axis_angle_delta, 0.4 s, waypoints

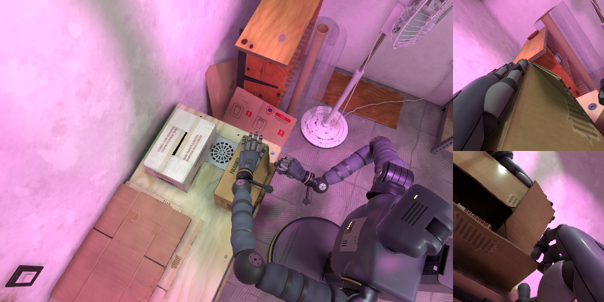R 451 -203 844, 91 1 -40, 40 0 91, 22, tips 17 19 107, 18 68 103, 6 44 75, -10 40 67, -21 39 60. L 546 -162 936, 9 -44 -89, -20 87 -45, 29, tips 54 -104 75, 26 -144 97, 4 -153 102, -18 -145 98, -41 -124 84. Base. Camera 438 310 2161, 17 -34 -93, -89 -45 0

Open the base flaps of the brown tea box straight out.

right position: -0.1 0.1 -1.6; rotation: -0.10 0.99 0.01 3.1; gripper: 1.8; thumb: 0.0 0.0 0.0; index: 0.1 -0.8 0.0; middle: 0.0 0.0 0.0; ring: 0.0 0.0 0.0; little: 0.0 0.0 0.0
left position: 0.4 0.1 -2.0; rotation: 0.88 -0.48 -0.02 1.1; gripper: 3.2; thumb: 0.1 0.3 0.4; index: 0.0 0.0 0.0; middle: 0.0 0.0 0.0; ring: 0.0 0.1 0.0; little: 0.1 0.3 0.4
base: 0.0 0.0 0.0
